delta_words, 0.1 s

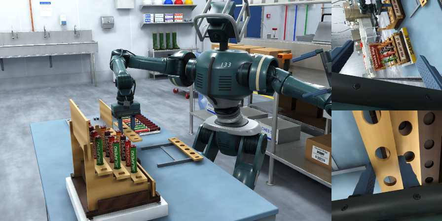R -168 462 1380, 1 100 0, -92 1 -40, 39. L 436 201 1123, -89 34 31, 23 91 -35, 110. Base. Camera 567, 0 26 97, 100 2 0

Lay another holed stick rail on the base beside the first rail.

R left 52 up 13 near 5 tipaway 0 close 10 L right 0 B500500500
